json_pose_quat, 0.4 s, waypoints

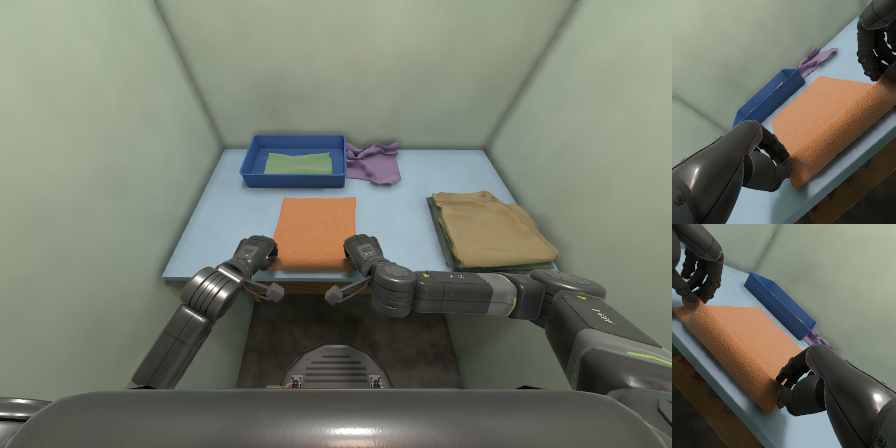R 362 -42 53, 26 7 -96, 92 27 27, 0, tips 17 45 122, 21 61 127, 4 57 125, -13 51 122, -28 52 109. L 361 171 52, 27 -5 -96, -95 17 -27, 0, tips 16 -45 122, 17 -61 126, 3 -58 126, -13 -51 122, -28 -53 109. Base. Head 0 52. Camera 78 0 593, 60 0 -80, 0 -100 0
{"right": {"position": [0.362, -0.042, 0.053], "rotation": [0.082, 0.594, 0.792, 0.109], "gripper": 0.000, "thumb": [0.017, 0.045, 0.122], "index": [0.021, 0.061, 0.127], "middle": [0.004, 0.057, 0.125], "ring": [-0.013, 0.051, 0.122], "little": [-0.028, 0.052, 0.109]}, "left": {"position": [0.361, 0.171, 0.052], "rotation": [0.087, -0.636, 0.760, -0.104], "gripper": 0.000, "thumb": [0.016, -0.045, 0.122], "index": [0.017, -0.061, 0.126], "middle": [0.003, -0.058, 0.126], "ring": [-0.013, -0.051, 0.122], "little": [-0.028, -0.053, 0.109]}, "base": [0.000, 0.000, 0.000], "head": [0.000, 0.906]}

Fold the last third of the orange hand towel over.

{"right": {"position": [0.360, -0.043, 0.049], "rotation": [0.081, 0.595, 0.793, 0.107], "thumb": [0.019, 0.069, 0.109], "index": [0.020, 0.039, 0.118], "middle": [0.004, 0.048, 0.121], "ring": [-0.013, 0.052, 0.122], "little": [-0.028, 0.053, 0.109]}, "left": {"position": [0.359, 0.171, 0.048], "rotation": [0.085, -0.638, 0.759, -0.100], "thumb": [0.019, -0.069, 0.109], "index": [0.019, -0.039, 0.117], "middle": [0.004, -0.047, 0.121]}}
